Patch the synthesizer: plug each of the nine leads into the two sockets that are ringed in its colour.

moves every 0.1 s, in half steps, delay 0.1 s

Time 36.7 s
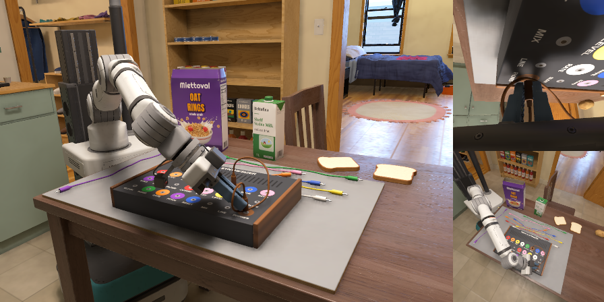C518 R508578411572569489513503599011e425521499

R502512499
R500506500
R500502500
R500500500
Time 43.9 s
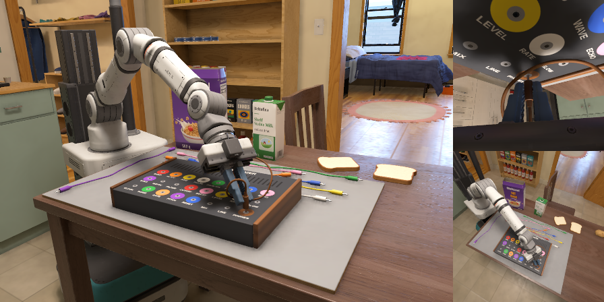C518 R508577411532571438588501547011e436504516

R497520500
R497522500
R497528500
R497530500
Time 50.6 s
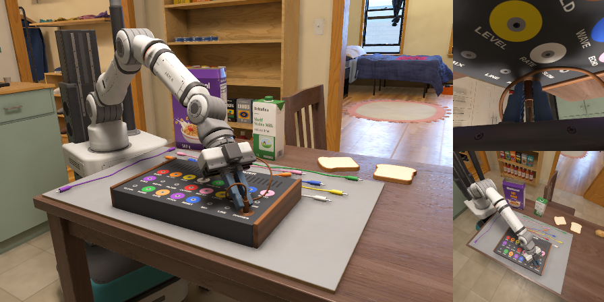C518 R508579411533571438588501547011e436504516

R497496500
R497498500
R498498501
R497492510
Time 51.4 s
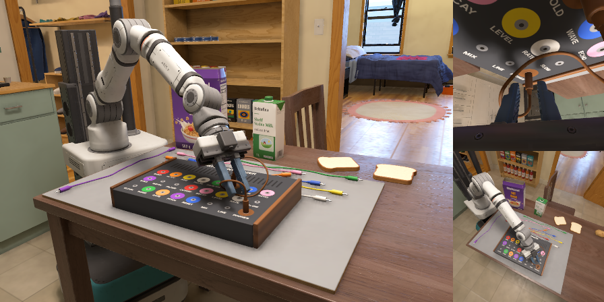C518 R504570419533571438587503550023e431493523

R459416571488468524500
R462420566486460531500
R463424561483456533500
R467432553479452536500
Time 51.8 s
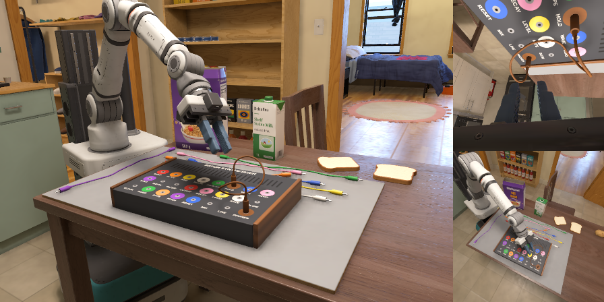C518 R495552434536571439567526570023e421477536

R469438548478450537500
R480446550478450537500
R494454555478450537500
R513472558476448538500
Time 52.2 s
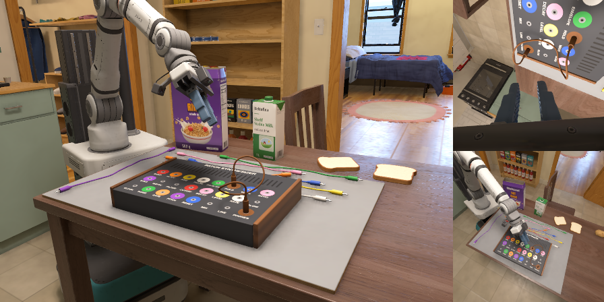C518 R491542443538571441532550580023e414470545

R529492556475446539500
R545508549473446538500
R551516544475446536500
R555518539473446538500
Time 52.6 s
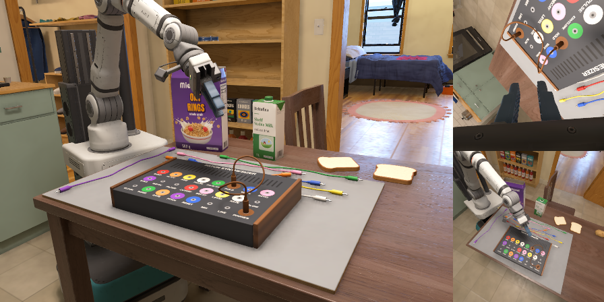C518 R499541456542571444478568569023e414467551

R558520534472446536500
R560524530471446534500
R562526526471446534500
R563528520471446534500
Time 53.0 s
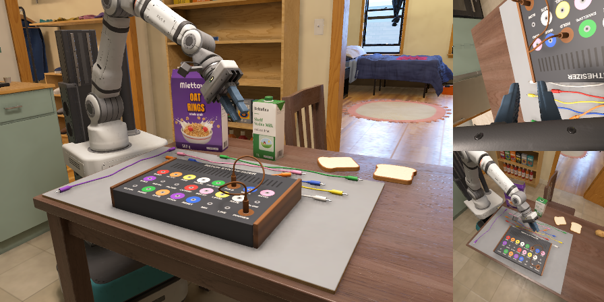C518 R512546463545571446436568536023e421470551

R565532513471446534500
R566538508470446533500
R566540505470446533500
R567544502468446531500
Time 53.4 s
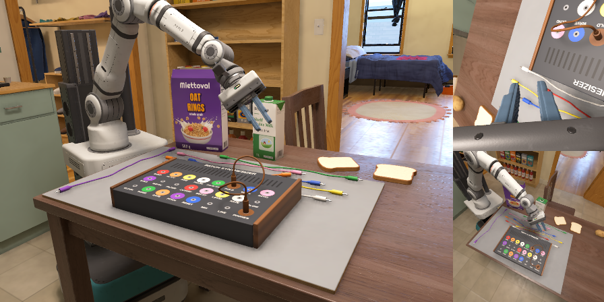C518 R524553465548571448416555497023e428474548

R569548498468448531500
R571554494468448531500
R576558491469448528500
R580564490469450526500
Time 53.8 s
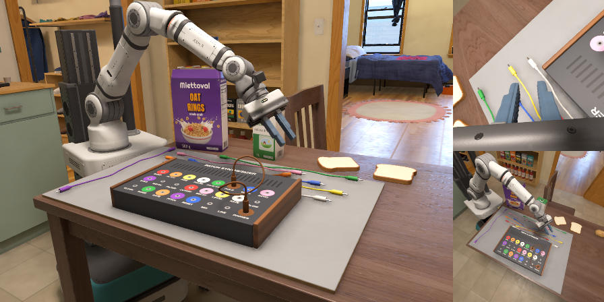C518 R542565464551571452418525449023e442488541

R584570489471456524500
R576568488477466520500
R564562489484476512500
R538544494490486507500
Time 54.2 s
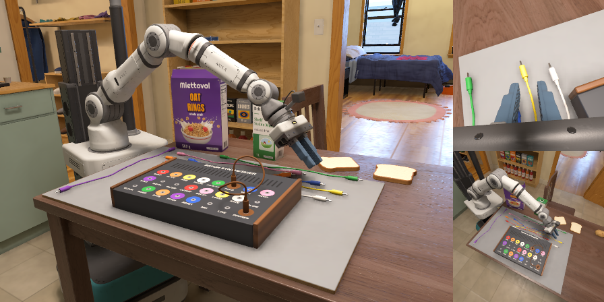C518 R557578461553571454431504428023e453501537

R515530496495494504500
R500512497
hold
hold
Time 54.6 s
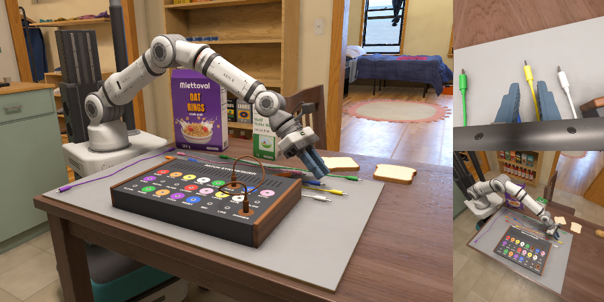C518 R560584461553571454434500425023e457508535

hold
hold
R508506494499500498500
R516514485498500497500
R523524480496502495500
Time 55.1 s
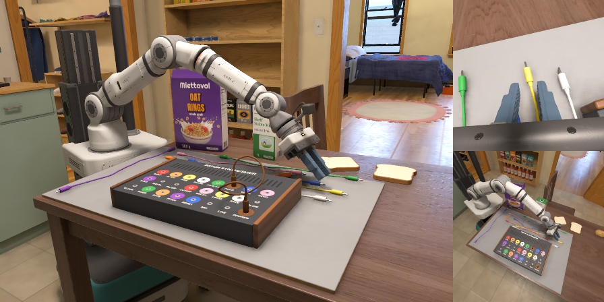C518 R562585460554570453434500425023e457509534

R522526479495502494500
R520524483
R516522485
R510518490
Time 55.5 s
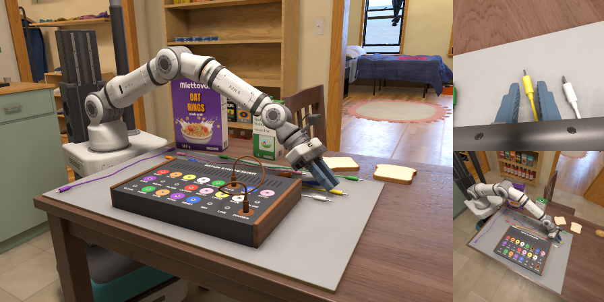C518 R566591455555568451434500425023e461519531

R506512495
R503504498
hold
hold
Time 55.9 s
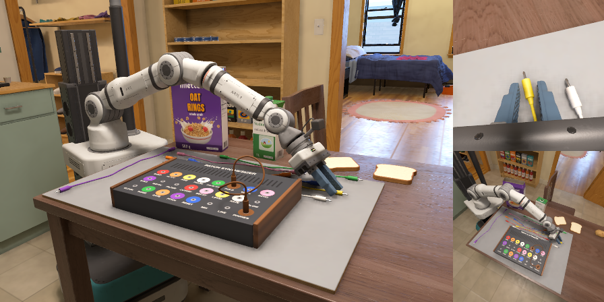C518 R567593454555567451434500425023e462522531

R498502501500500500478
hold
hold
hold
hold
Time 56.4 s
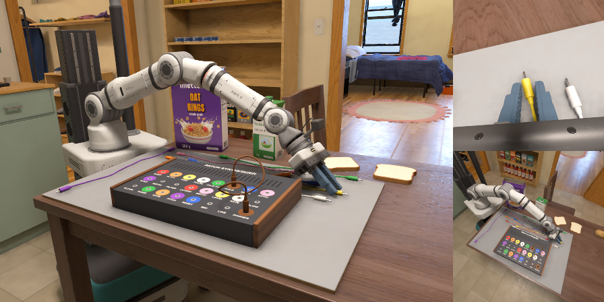C518 R567593454555567451434500425013e462521531

hold
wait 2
R497494502
R492482506
R481462512502502499500
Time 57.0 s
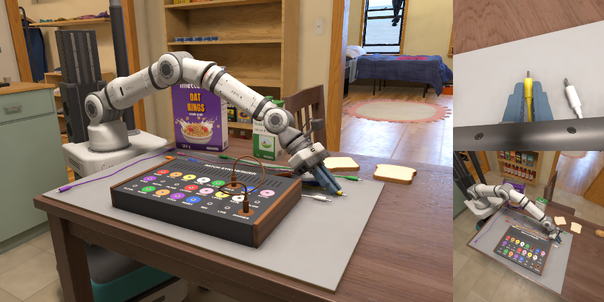C518 R567592455555567451434500425010e461519531

R469446516506506498500
R445432517513514498500
R422422516522520496500
R410418517530526493500
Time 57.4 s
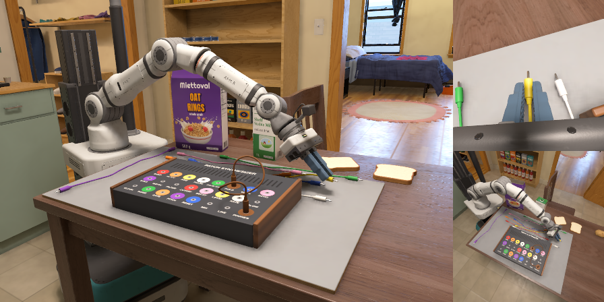C518 R560582457554569451430505429010e456508534

R409424516536532491500
R412430513540536490500
R414432515544538489500
R412438513547540489500
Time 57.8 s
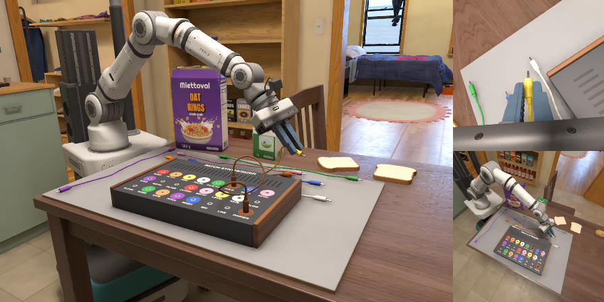C518 R538564461548578459416528454010e439486539

R413446511547542489500
R416452508549544488500
R415456507549544488500
R413462501549544488500
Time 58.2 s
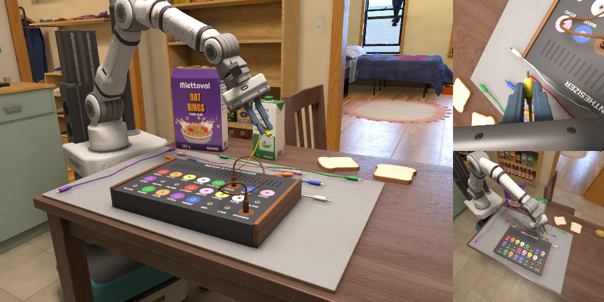C518 R520552464545585474411545495010e427478540

R412466493549542488500
R413470478548542487500
R414472462548544487500
R416476448548542487500
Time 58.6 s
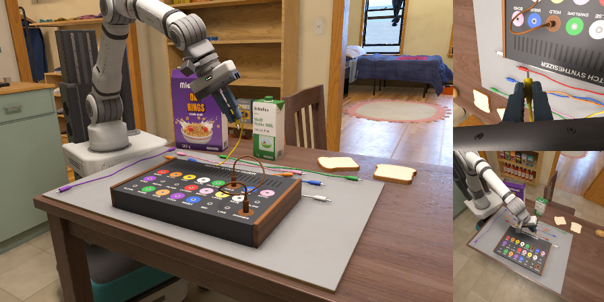C518 R501545461547587490421547540010e417475537

R420482437548542487500
R423490425546540488500
R430500420544538489500
R449518426537534489500
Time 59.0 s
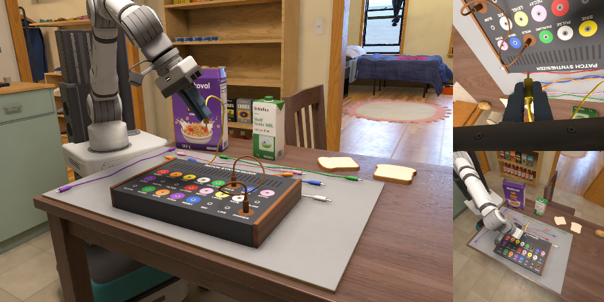C518 R484542446555584505443533576010e411481524

R475536441530528493500
R510560460527526492500
R539578475527526492500
R555590486525524494500
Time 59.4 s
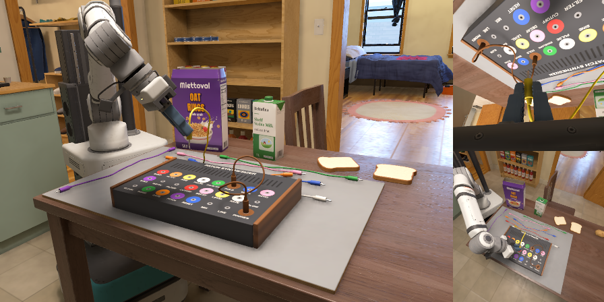C518 R481552435561578512463515592010e412493512

R561592491521520494500
R552578496514512495500
R539558498508506497500
R523532500502504499500
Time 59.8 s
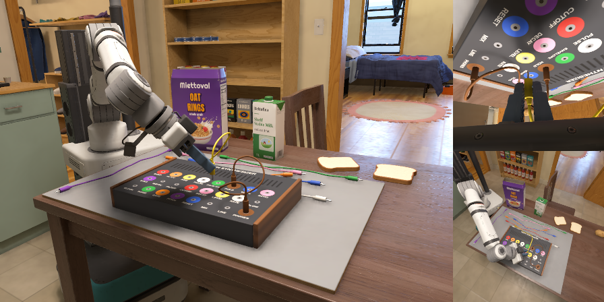C518 R493570433566574515475503597010e418503506

R513518500
hold
hold
hold
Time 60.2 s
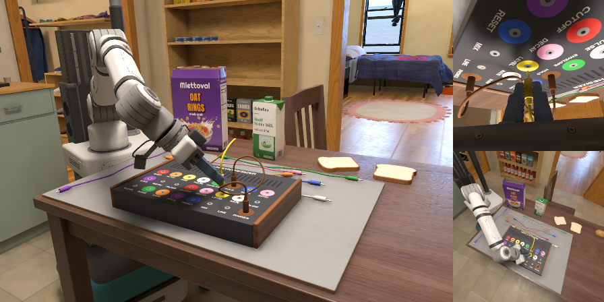C518 R496573433566574514476503597010e419504505

hold
hold
hold
R500498500
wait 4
R501502502
R501506502
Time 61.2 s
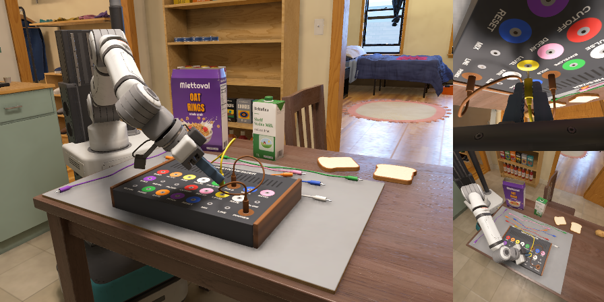C518 R496573433566574514476503597010e419504506

R501510502
R500510500
R500510500
R500512500
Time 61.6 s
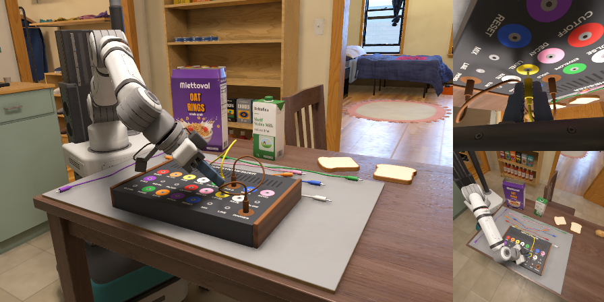C518 R496575433566574514476503597010e420505505

R500512500
R498512501
R498516501
R498518501
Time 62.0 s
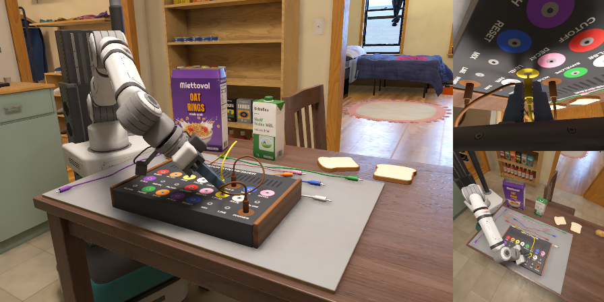C518 R496577433567573514476504597010e420505505

R498520501
R498522501
R498526501
R498530501
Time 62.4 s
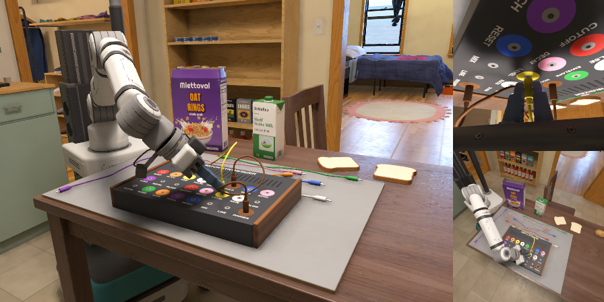C518 R496578433567573513476504597010e420506505

R498526501
R500518500
R500512500
R498506501
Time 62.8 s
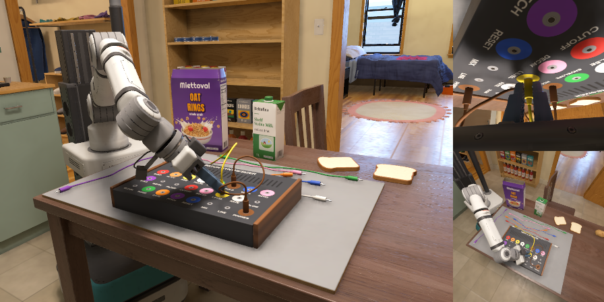C518 R496578433567573514476504597010e420506504

R498502501
R498498501
hold
hold
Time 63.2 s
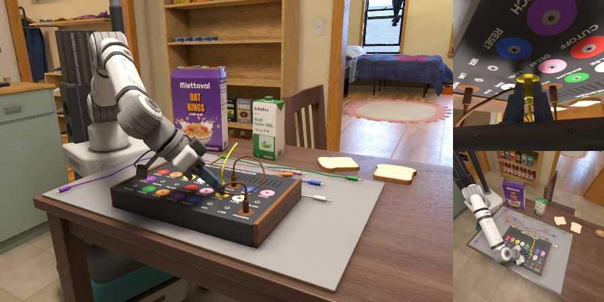C518 R496578433566574514476503597010e420506505

R497496500
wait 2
R498498501
R498502501
R498508501
R498512501
R498518501
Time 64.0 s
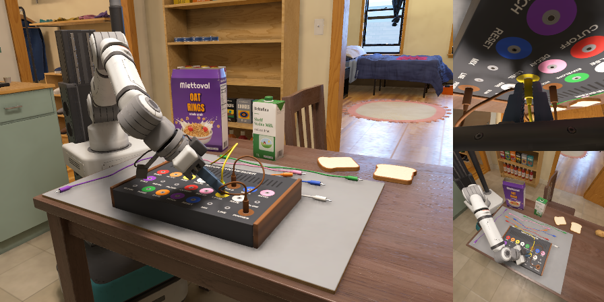C518 R496578433566574514476504597010e420506505

R500522500
R500524500
R500520500
R500514500
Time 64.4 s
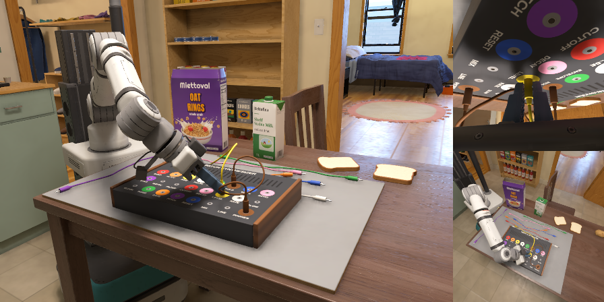C518 R496579433567573514476504597010e420506504

R500510500
R500504500
R500500500
R500496500
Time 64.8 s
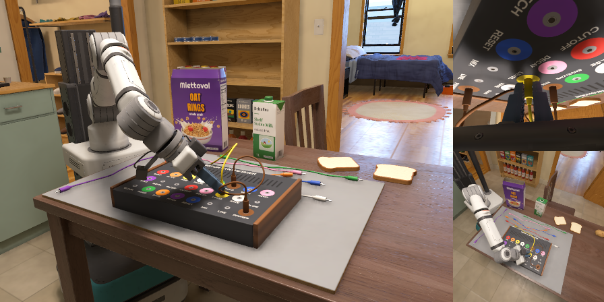C518 R496579433566573514476503597010e420506504

hold
hold
R498498501500500500512
hold
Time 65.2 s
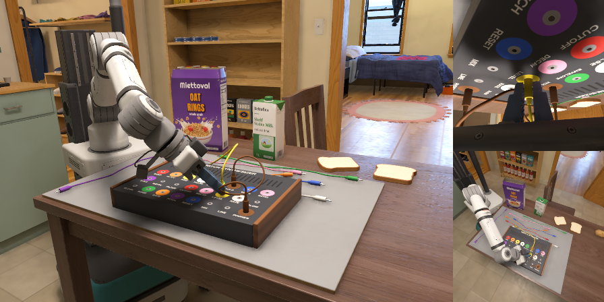C518 R496579433566574514476503597010e420506505

R498500501
R499502498
R493494498
R483478498
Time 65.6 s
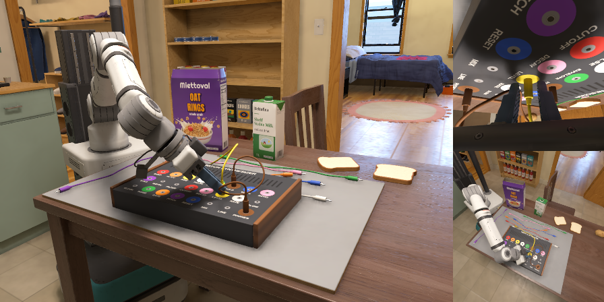C518 R496579433566574514476503597022e420506504

R462454493500502500500
R444436489501504504500
R430422487502512513500
R426416491502520523500
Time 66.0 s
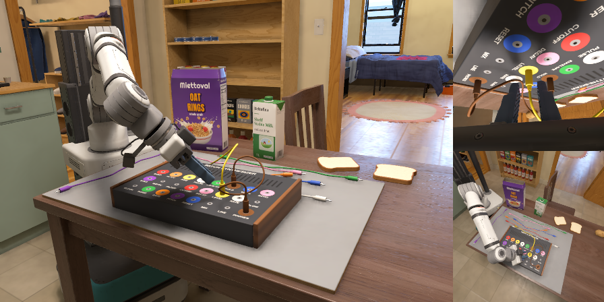C518 R488570432565575513477502597022e416501506

R430422513503526530500
R436436538505530536500
R447454565506534541500
R457470583507538545500
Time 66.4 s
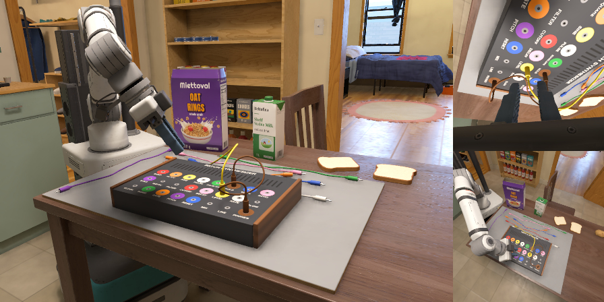C518 R473554434550587504496497600022e410487516

R475492594508542547500
R493512593508542547500
R508530587507540550500
R517540582507540550500
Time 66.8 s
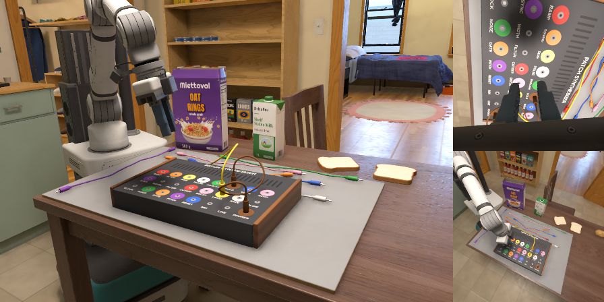C518 R467552455514599498532498595022e414475535

R525548579507542550500
R527550580507542550500
R528552584509542548500
R526552588508542547500
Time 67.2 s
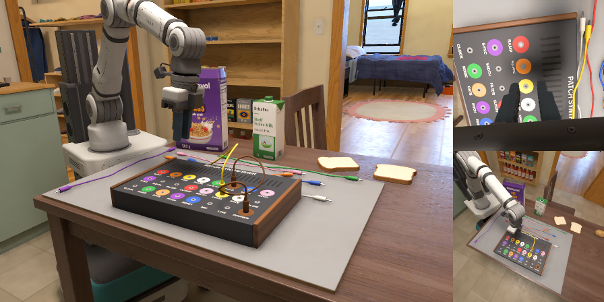C518 R472562472477597504558510581022e428481536

R524554595505540544500
R523554600505536539500
R520552593506528531500
R514548575504518519500
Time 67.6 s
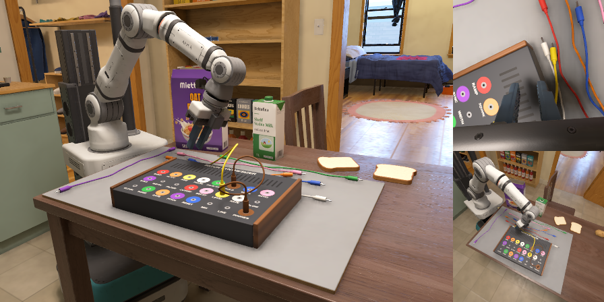C518 R477574492451586517572529563022e441489537

R505538544503510510500
R500526517
R500514503
R500504500
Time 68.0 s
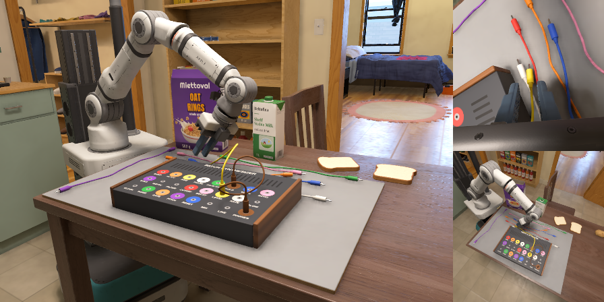C518 R478581500446582522574533558022e444491537

hold
hold
hold
R492506503499500498494
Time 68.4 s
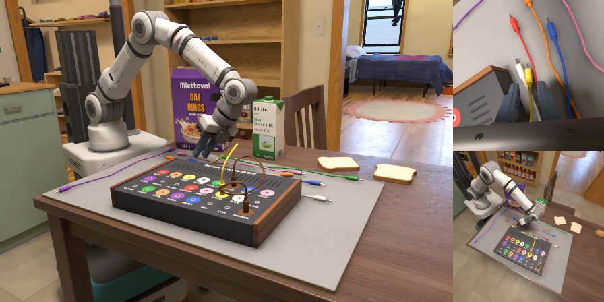C518 R478581500447582522574533558022e444491537

R486514508498498497500
R478522511495496496500
R478530511495494496500
R482530509498496497500
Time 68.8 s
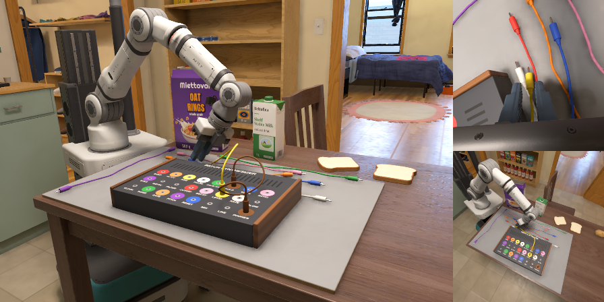C518 R474586502448584518573533559016e442488539

R485526504
R488520501
R494514499
R497506500
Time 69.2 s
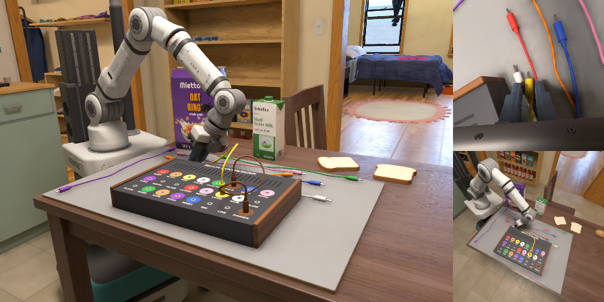C518 R472591503449584517573532560016e442489538

hold
hold
R500498500500500500484
hold
hold
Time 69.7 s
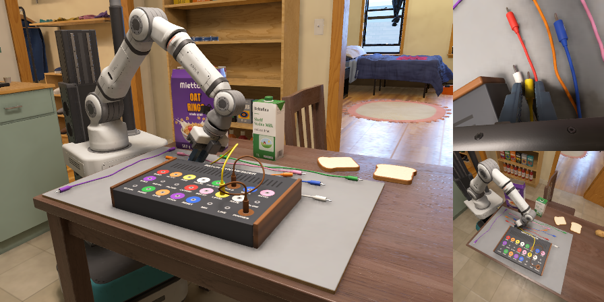C518 R472591503449584518573532560014e442489538

hold
hold
hold
R504490499
R509476498
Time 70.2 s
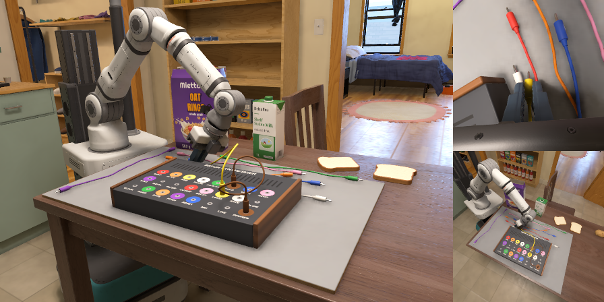C518 R472590502449584518573532560011e442489538

R515462496495502496500
R521452492490502493500
R520448483483502488500
R518448474480502483500
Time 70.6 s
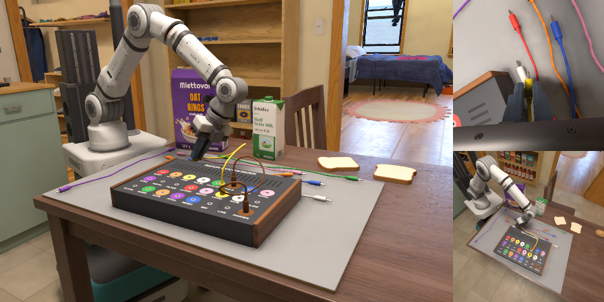C518 R476581500453588512576533557011e439484542

R517448462472504476500
R515450454463506471500
R511456449459506469500
R509466448457506467500
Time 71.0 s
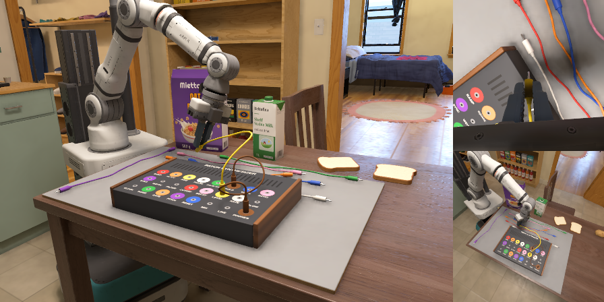C518 R479570491472596490584529546011e429475548

R505480446457506467500
R499486446457506467500
R491490444460506467500
R481490444460506467500
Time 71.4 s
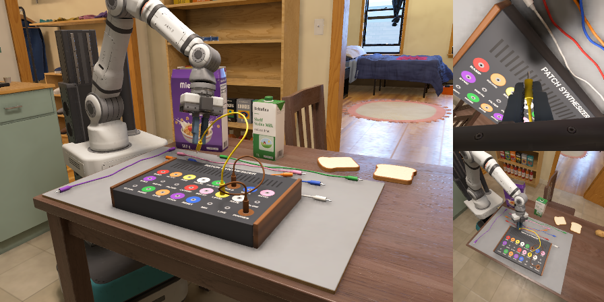C518 R479567479495592461592519534011e419469553

R472490443462506469500
R469492446464506472500
R477506452472504479500
R487518460482502486500
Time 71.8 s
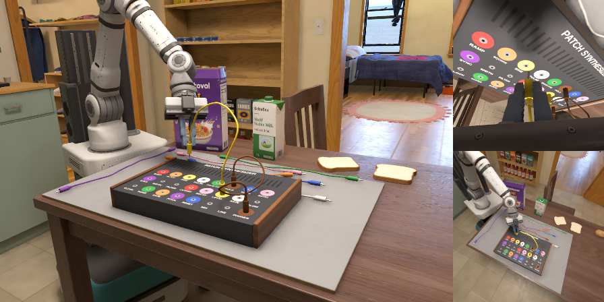C518 R473566467511578439596508527011e413466555

R499528468490502490500
R506532478494502495500
R508526487496500498500
R504514492
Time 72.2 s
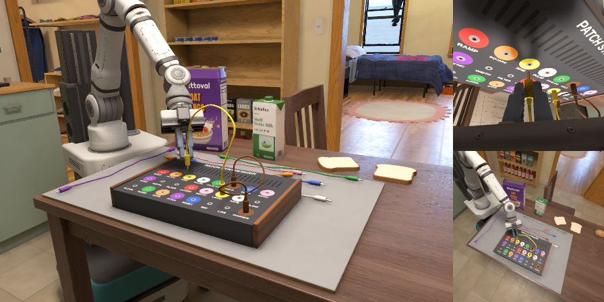C518 R474572462514574435597505526011e415468551

R499504496
hold
hold
hold
hold
